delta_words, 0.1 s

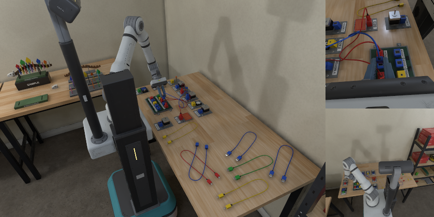R -60 830 1269, 26 70 -66, -93 -1 -38, 16. Base. Camera 910, -4 60 80, 100 7 0

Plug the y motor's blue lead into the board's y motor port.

R down 15 tipaway 0 close 16 B500500500
